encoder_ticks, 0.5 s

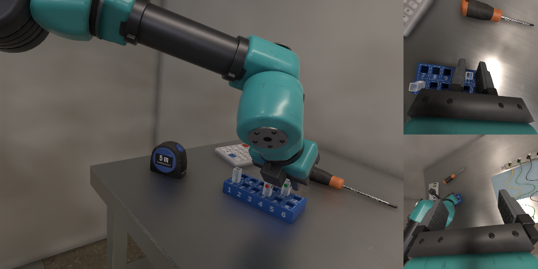R joints 2 14 102 -31 14 -153, 684 -392 345, 78 6 -63, -10 -97 -23, 94. L joints -28 77 39 119 -50 68, 832 -172 59, 69 16 -71, 23 -97 -1, 21. Camera 383 -448 284, 61 73 -31, 78 -61 10
2070,2207,3206,1693,2211,313,94,1732,2920,2489,3400,1480,2824,21

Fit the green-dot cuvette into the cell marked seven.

2070,2207,3206,1693,2211,312,94,1732,2923,2490,3395,1483,2831,10
